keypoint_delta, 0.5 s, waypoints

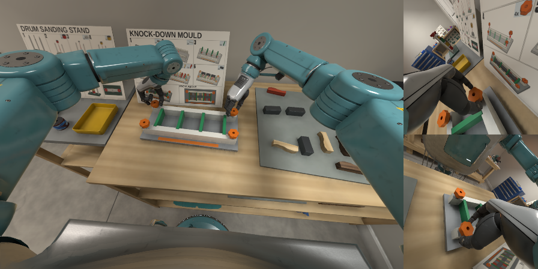R 128 392 387, 0 100 -1, -77 -1 -64, 24, tips 15 20 124, 15 74 125, 6 44 74. L -201 392 433, -1 100 0, 100 1 -9, 24, tips 15 -19 124, 15 -74 126, 7 -44 73. Base. Camera 1290, 0 82 57, 100 0 0

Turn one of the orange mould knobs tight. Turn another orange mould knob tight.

R499500500495499492510500512t501512498i501487498m500500499 L501500502480499497522500498t502480496i503522494m500500498 B500500500
